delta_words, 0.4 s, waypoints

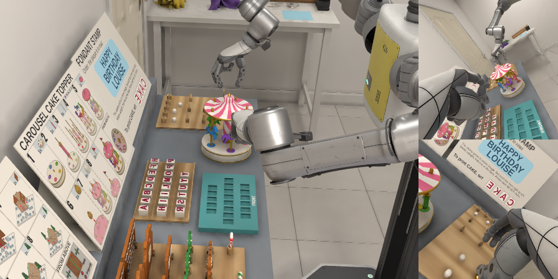R 91 739 1608, 0 100 0, -100 0 -5, 42, tips 14 22 134, 26 80 136, 7 80 136, -11 43 71. L 105 630 1011, -8 94 33, 22 34 -91, 0, tips 27 -85 102, 31 -119 131, 5 -44 70, -10 -41 63. Base. Camera 1768, 2 51 86, 100 -3 0

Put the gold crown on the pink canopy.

R right 2 down 68 away 51 ccw 5 open 1t500500500m500500500r500500500 L away 1 tipaway 0t500500500m500500499r500500500 B500500500
